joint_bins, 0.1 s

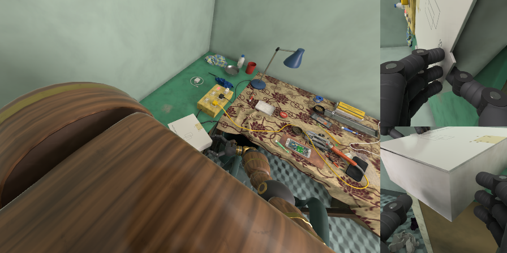R joints 35 -13 14 67 -88 -40, 443 142 760, -36 92 -13, 93 36 0, 75, tips 0 -48 145, 23 45 146, 0 45 146, -23 45 146. L joints -55 20 117 -100 -16 119, 308 337 803, 92 9 -37, -37 -3 -93, 0, tips 0 9 145, 23 -8 146, 0 -8 146, -23 -7 146. Torso joints 788. Camera 104 43 1497, 41 33 -85, 63 -78 0

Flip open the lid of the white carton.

127 128 130 128 128 129 132 128 128 128 128 128 128 128 128 128 128 128 128 128 124 128 124 130 128 0 128 128 128 128 128 128 128 128 128 128 128 128 128
